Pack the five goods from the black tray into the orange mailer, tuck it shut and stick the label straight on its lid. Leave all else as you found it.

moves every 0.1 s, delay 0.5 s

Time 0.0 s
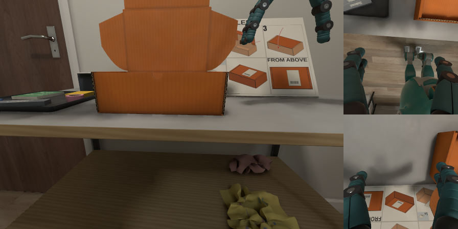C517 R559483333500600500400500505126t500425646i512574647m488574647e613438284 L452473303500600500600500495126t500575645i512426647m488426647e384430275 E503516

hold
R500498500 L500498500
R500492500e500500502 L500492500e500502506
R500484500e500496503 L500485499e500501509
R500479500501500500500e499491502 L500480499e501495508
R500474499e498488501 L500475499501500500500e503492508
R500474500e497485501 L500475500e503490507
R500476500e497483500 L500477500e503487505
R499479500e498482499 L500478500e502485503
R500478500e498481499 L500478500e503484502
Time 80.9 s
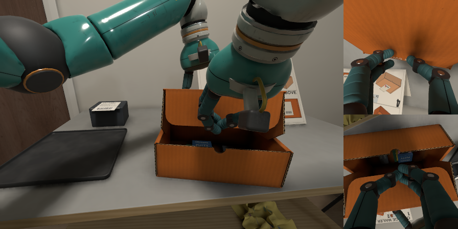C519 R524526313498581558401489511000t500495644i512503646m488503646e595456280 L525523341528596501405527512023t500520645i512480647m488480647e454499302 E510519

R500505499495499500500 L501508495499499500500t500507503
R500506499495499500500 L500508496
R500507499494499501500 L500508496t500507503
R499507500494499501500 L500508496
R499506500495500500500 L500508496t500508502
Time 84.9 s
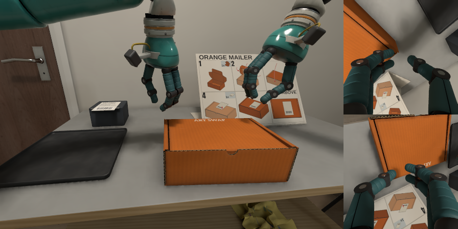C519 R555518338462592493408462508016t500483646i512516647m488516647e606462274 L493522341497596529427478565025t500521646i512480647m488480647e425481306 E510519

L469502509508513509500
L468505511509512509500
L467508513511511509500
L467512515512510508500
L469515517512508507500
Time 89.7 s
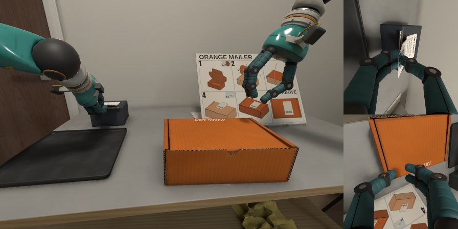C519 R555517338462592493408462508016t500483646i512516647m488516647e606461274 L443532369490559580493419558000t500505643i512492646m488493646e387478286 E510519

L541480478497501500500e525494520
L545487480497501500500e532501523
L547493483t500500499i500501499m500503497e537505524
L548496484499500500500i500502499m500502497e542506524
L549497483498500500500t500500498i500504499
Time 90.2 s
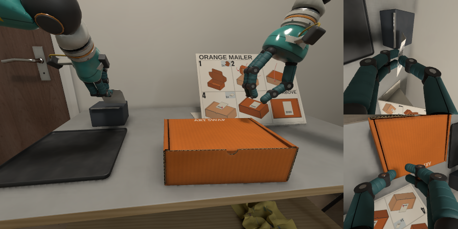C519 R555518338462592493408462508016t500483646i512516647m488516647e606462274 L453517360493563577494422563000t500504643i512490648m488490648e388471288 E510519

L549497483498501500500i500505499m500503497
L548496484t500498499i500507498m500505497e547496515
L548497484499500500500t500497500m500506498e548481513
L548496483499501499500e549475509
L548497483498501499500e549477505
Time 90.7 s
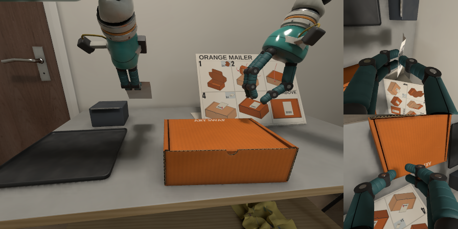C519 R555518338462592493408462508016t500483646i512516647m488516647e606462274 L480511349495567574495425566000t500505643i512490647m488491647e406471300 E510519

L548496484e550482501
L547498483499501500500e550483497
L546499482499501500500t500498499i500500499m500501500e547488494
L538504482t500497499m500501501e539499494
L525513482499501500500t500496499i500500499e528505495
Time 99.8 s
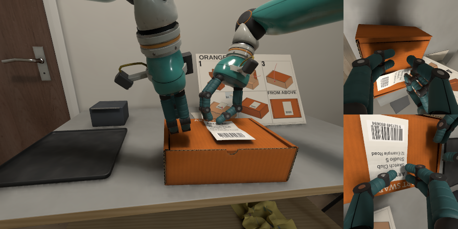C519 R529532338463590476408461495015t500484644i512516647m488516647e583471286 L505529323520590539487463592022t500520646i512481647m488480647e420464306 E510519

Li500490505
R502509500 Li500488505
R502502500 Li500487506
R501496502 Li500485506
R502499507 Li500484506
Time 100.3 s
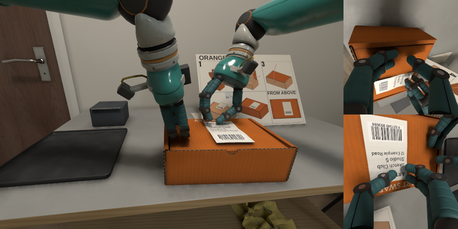C519 R529532339463590477408461495015t500484644i512516647m488516647e583471286 L506533325521590538487464592018t500520646i512488643m488482646e419467306 E510519

R501504512t500491502 Li500483507
R500508510t500495501 Li500482507
R501510504t500496501 Li500481507
R501511494502500500500t500497501e515499495 Li500480506
R501510485503501500500t500497501 Li500478506
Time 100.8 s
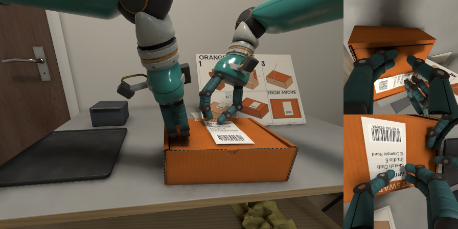C519 R529530339464590476408461495020t500478647i512516647m488516647e583471286 L505532325521590538487464592019t500520646i512487644m488481646e419467306 E510519

R501509478502501501500t500497501 Li500477506
R501508476502501501500t500496501 Li500477506
R501507476502501500500 Li500476506
R502506476501502500500t500494502 Li500475506
R502506476501502500500t500494502 Li500474506
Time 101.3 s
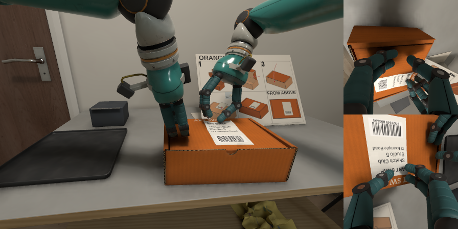C519 R530531341464591478408462495019t500479647i512516647m488516647e581471287 L505532325521590539487463592019t500520646i512486645m488481647e419467306 E510519

R502506477502501501500e521496488 Li500473506
R502505477502501501500 Li500472506
R500505478501501500500 Li500472506
R491505488501501500500 Li500471506
R484504501 Li500470506
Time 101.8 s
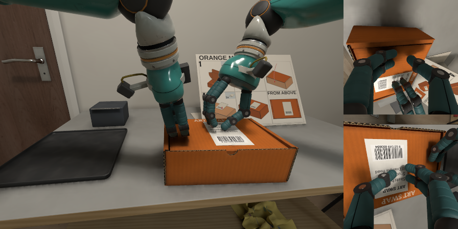C519 R530532330464592483407462495015t500483645i512516647m488516647e596469281 L505532325521590539487463592020t500520646i512485645m488481647e419467305 E510519

R486504516
R493504528 Li500469506
R498504533 Li500468506
R499504534t500495502e476504512
R500504534e475503512
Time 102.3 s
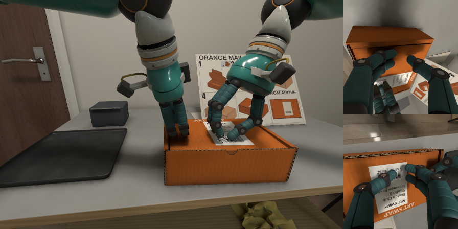C519 R529532319463592489407462495016t500483645i512516647m488516647e604466276 L505532325521590539487463592020t500520646i512484645m488481647e419467306 E510519

R503504532 Li500468505
R514504522 Li500468505
R525504510 Li500467505
R526504496t500493503 Li500467505
R520505484t500492503 Li500466505
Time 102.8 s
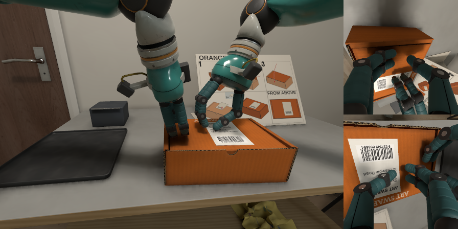C519 R525532330463592489408462496015t500483645i512516647m488516647e593468282 L505532325521590539487463592021t500520646i512484646m488481647e419467306 E510519

R511505475
R506505469e526495485
R504505467e524494485 Li500466504
R503506467t500492502e522496486 Li500466504
R502506471 Li500466504
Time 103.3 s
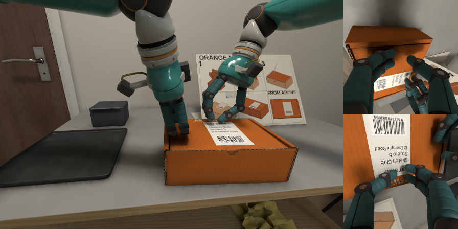C519 R533532340463592489408462495014t500485645i512516647m488516647e592470283 L505532325521590539487463592021t500520646i512483646m488481647e419467305 E510519

R502506476
R502508486
R501510495
hold
R500507498t500491503
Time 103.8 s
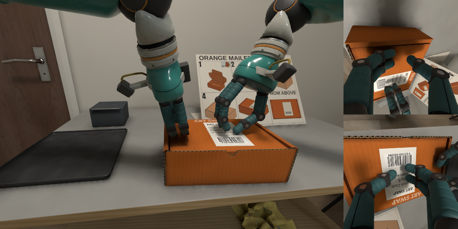C519 R536532324463592490408462495015t500484645i512516647m488516647e605467275 L505532325521590539487463592021t500520646i512482646m488481647e419467305 E510519

R500498497
R500490497t500490504
R501490500
Rt500502500
Rt500506498
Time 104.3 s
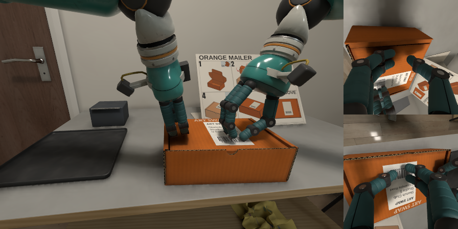C519 R536533319463592490407462495013t500485644i512516647m488516647e609466273 L505531326521590539487463592022t500520646i512482646m488481647e419466306 E510519

Rt500506498
hold
Rt500502499
hold
R500502501
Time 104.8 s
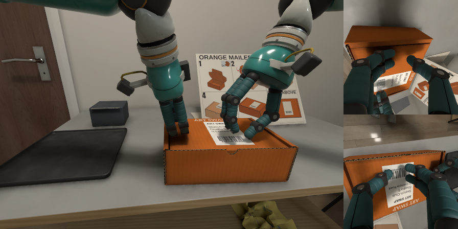C519 R536529318463592489408462495022t500476648i512516647m488516647e609465272 L505531326521590539487463592022t500520646i512482646m488481647e419466306 E510519

hold
Li500467505
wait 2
R504489501t500492500i500509500m500508500 L500502498t500509500i500458502m500492500e501497500
R510478501500500499500t500483500i500517500m500517500 L499492498t500514500i500450499m500486500e500490499
R523477501502500497500 L497483496499500501500i500451496
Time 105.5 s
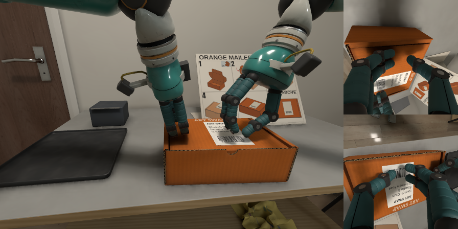C519 R536529318463592489408462496016t500483645i512516647m488516647e609465272 L505531326521590539487463592022t500520646i512481646m488481647e419466305 E510519

R535484500502501495500 L492479494498500502500i500465494
R542487501502501494500e516484482 L480477493496500504500i500504499
R544488502503501494500 L468480490494500507500i500527502
R545488502503501493500 L462483488493501508500i500532502
R544488502503500493500 L460484487493501509500i500522500
R542489502503500494500 L462485487493501509500i500512500
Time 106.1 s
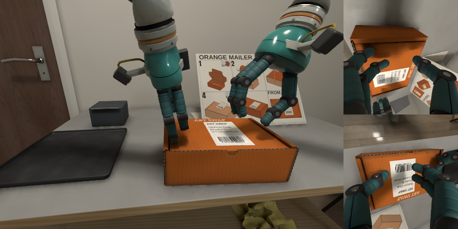C519 R544522318466593491406465495045t500468645i512530647m488531647e612461269 L504526324520590538487464593063t500533646i512437646m488469647e419462305 E510519

R539491501502501495500 L465487488493500508500i500505500e481484486
R530493501501501496500 L473490492494500506500e486488489
R519495501501500497500 L482493495496500505500
R510499500500500498500 L491498497
hold
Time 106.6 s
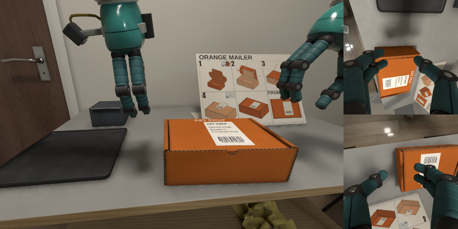C519 R566515319476597496403476495049t500466645i512533647m488533647e621454259 L487516319509595529492472596052t500534646i512462647m488467647e407453299 E510519

hold
hold
hold
L500501500
hold
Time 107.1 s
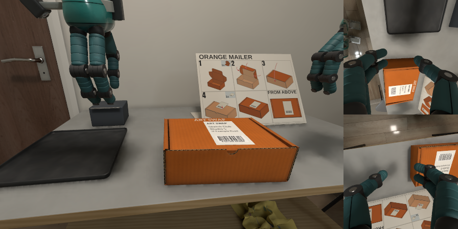C519 R580511319482598499402482495050t500466645i512533647m488533647e624452254 L474510315499598521495479598050t500534646i512467647m488467647e400448294 E510519

R499501500 L500502500
hold
hold
hold
R500500499
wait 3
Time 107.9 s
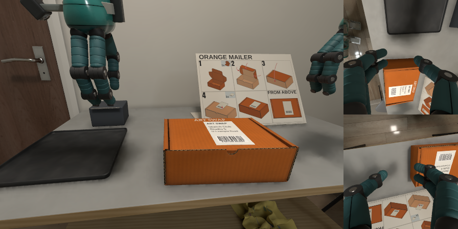C519 R580511319482598499402482495050t500466645i512533647m488533647e624452254 L474511315499598521495479598050t500534646i512467647m488467647e401448294 E510519

hold
hold
hold
hold
hold
hold
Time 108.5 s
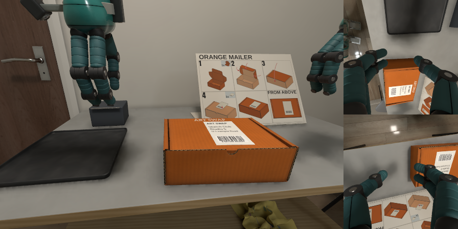C519 R580511319482598499402482495050t500466645i512533647m488533647e624452254 L474511315499598521495479598050t500534646i512467647m488467647e401448294 E510519

hold
hold
hold
hold
hold
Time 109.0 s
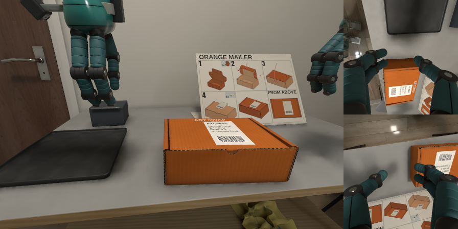C519 R580511319482598499402482495050t500466645i512533647m488533647e624452254 L474511315499598521495479598050t500534646i512467647m488467647e401448294 E510519

done
